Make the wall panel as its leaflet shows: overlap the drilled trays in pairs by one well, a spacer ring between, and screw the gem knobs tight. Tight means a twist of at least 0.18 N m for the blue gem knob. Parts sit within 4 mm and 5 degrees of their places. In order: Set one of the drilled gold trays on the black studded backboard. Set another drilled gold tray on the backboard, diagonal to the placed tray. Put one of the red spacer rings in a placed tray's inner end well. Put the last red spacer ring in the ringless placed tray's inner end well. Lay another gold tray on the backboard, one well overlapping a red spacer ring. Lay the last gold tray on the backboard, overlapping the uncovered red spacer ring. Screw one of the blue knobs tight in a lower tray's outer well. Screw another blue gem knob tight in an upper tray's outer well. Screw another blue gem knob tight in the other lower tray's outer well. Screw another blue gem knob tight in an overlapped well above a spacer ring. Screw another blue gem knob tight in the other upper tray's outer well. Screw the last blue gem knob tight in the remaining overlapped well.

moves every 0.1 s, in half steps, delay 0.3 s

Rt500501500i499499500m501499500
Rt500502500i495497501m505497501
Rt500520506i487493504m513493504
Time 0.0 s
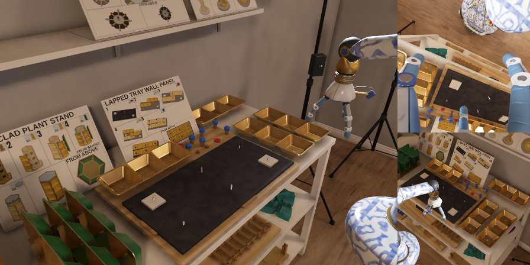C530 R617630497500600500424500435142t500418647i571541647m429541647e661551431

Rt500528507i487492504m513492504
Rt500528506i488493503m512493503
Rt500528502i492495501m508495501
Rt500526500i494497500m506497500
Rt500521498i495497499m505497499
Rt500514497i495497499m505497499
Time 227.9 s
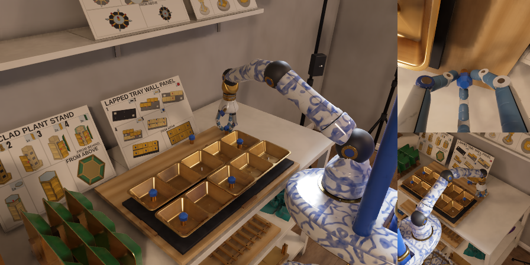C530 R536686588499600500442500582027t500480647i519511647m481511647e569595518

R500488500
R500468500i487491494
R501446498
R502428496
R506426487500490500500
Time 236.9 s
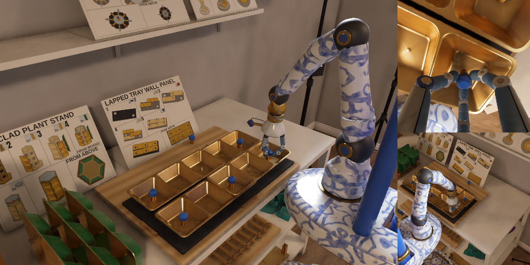C530 R573680526498600501583501555024t500481647i518510646m482510646e608554487

R500500500500610500500
R500500500500584500500
R502502501500558500500
R502502501501544498500
R502502501501540498500
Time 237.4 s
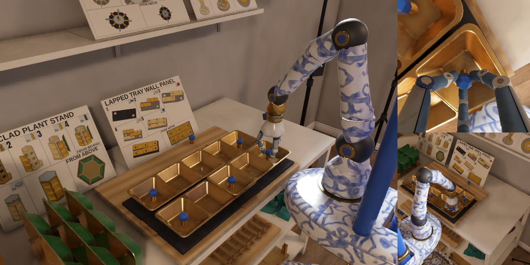C530 R573680526500600502589501455024t500481647i517510646m482509646e607554486

R500502500500540500500i484491492
R502502501500546500500
R502502501501556498500
R502502501501552498500e419528437
R501500503503528499500
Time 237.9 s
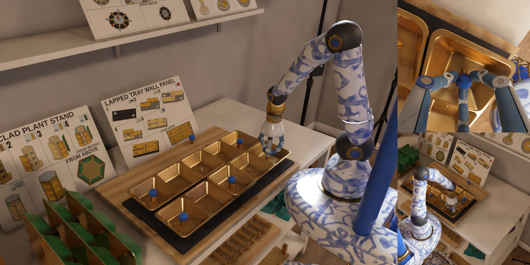C530 R573680526501600502561501421024t500481647i517510646m481509646e600555481

hold
R502502501500500500500t500513494i486491493m514492493
Rt500514493i485489491m516491491
Ri484489491m517490491
Rt500508497i491494496m510494496
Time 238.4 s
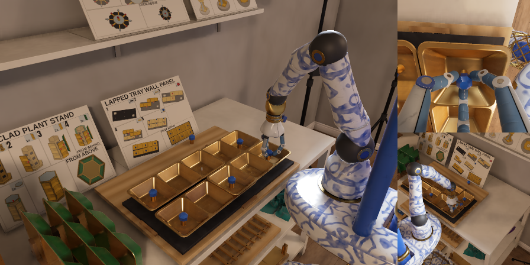C530 R573680526501600502532501405024t500481646i517511646m481510646e587559470

R502500501500496500500t500501500i499500500m501499500e490504493
R500500500500494500500t500499500i501501500m499500500e486506491
R501502498501494498500t500499500i502501500m499501500e488506492
R501502498500482500500t500498500m499501500e492504494
R501502498500456500500t500498500i502501500m498502500e498502499
R500500500500428500500t500493499i504502500m496503500
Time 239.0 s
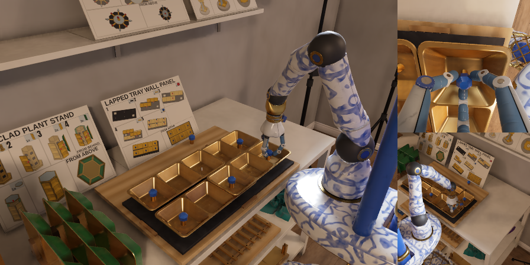C530 R573680526501600502533501406027t500480647i518512647m480510647e586560469

R502498501498402499500i504502500m497503500
R502498501498388499500t500496500i503501500m499501500
R500500500500384500500
R500500500500382500500i501500500
R500498500498382499500
